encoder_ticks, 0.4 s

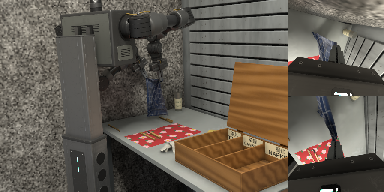R joints 97 10 -113 108 -69 -17 124, 512 -78 299, 29 1 -96, 86 -44 26, 3. L joints 25 -4 -22 105 24 -101 65, 595 104 298, 48 -17 -86, 77 -39 50, 2. Torso joints 946. Base. Camera -1255 -1229 639, 79 58 -21, 58 -81 -6
3150,2158,768,3278,1261,1855,3454,3,2337,2003,1792,3246,2320,904,2791,2,946,0,0,2048

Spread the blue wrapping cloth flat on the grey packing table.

3164,2156,774,3286,1247,1858,3465,2,2343,1999,1798,3255,2320,905,2784,0,946,0,0,2048
